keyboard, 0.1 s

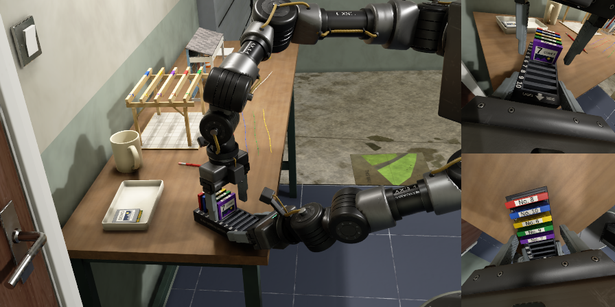R -63 714 1055, 0 100 0, 69 0 72, 85. L -27 748 1014, -65 41 64, 70 0 72, 75. Camera 770, -4 48 88, 100 8 0

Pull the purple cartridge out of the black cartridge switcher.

L> x10
